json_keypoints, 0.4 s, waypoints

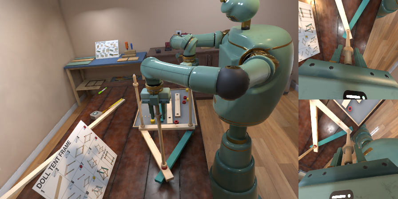R 280 12 368, 0 0 -100, -59 -81 0, 37. L 431 325 366, -1 0 -100, -99 10 1, 37. Base. Camera 339 1010 825, 15 -87 -48, -99 -11 -12
{"right": {"points": [279.9, 12.1, 488.4, 297.1, 34.7, 368.4, 263.8, -11.0, 368.4]}, "left": {"points": [432.0, 324.7, 486.4, 403.1, 328.1, 366.6, 459.4, 322.2, 366.2]}, "base": [0.0, 0.0, 0.000]}

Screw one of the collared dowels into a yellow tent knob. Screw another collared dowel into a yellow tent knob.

{"right": {"points": [280.5, 11.4, 490.3, 271.7, 38.2, 370.3, 290.4, -15.2, 370.3]}, "left": {"points": [431.7, 324.9, 488.0, 412.2, 304.3, 368.0, 450.8, 345.6, 368.0]}}
